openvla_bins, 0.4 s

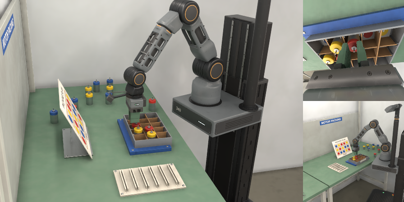R -74 74 1550, -3 92 40, -27 -39 88, 18. Base. Camera 770, 3 -92 -40

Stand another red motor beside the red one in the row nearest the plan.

137 97 145 127 81 114 49 128 128 128
